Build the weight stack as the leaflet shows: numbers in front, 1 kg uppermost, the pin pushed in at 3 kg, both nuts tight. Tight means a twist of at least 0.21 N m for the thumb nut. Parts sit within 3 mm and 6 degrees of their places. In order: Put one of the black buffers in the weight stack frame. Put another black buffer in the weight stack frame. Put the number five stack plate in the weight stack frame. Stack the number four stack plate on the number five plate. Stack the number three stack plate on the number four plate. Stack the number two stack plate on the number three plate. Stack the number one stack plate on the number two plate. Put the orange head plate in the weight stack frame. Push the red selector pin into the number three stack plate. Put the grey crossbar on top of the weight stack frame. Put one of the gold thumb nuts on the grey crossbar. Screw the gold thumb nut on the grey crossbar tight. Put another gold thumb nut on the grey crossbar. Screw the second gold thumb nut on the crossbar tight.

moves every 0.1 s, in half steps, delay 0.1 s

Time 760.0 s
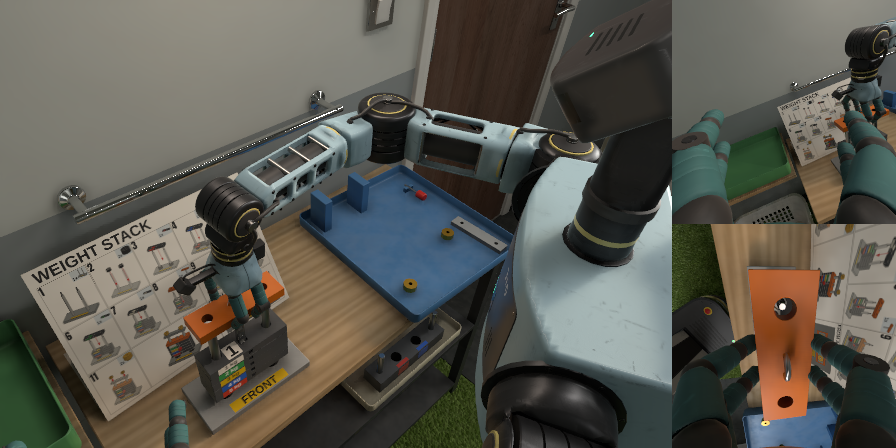C541 R465661382492599510434487574046t519470630i519531631m481531631r481469631e525605430 L452613301449507586583532547112t519566631i519434631m481434631r481566631e529667267

R504526502i501460482m501460483r501539483
R504530502i501460482m501460483r501539483
R504528500i501460482m501460483r501539483
R506524500i501460482m501460483r501539483
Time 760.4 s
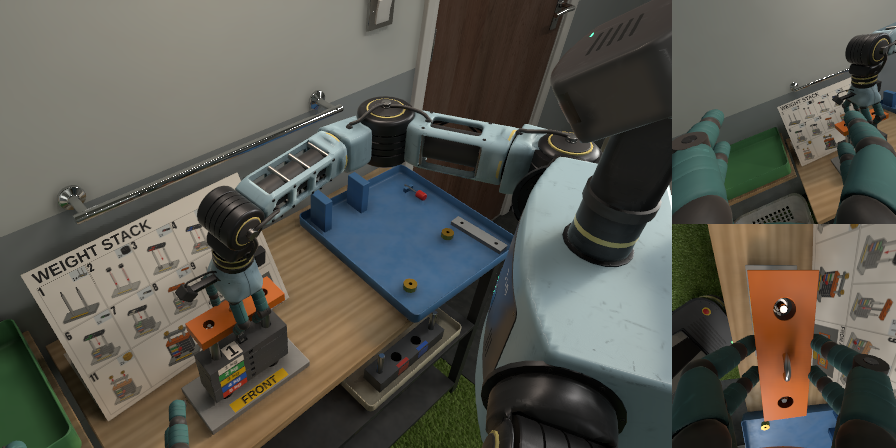C541 R465666382492599510434487574046t518469630i519531631m481531631r481469631e525607430 L452613301449507586583532547112t519566631i519434631m481434631r481566631e529667267

R504512500i501460482m501460483r501539483
Ri501460482m501460483r501539483
R504494500i501460482m501460483r501539483
hold
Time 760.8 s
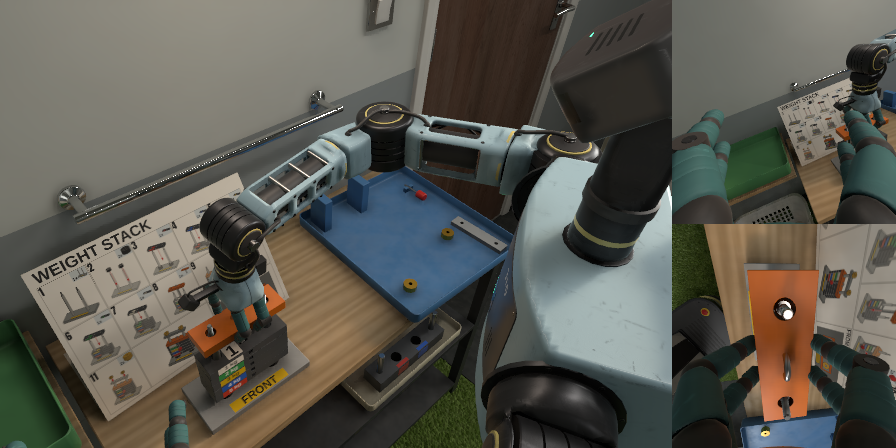C541 R465670382492599510434487574046t518469630i519531631m481531631r481469631e525609430 L452613301449507586583532547112t519566631i519434631m481434631r481566631e529667267

hold
hold
R504502502
R504514502
R504526500
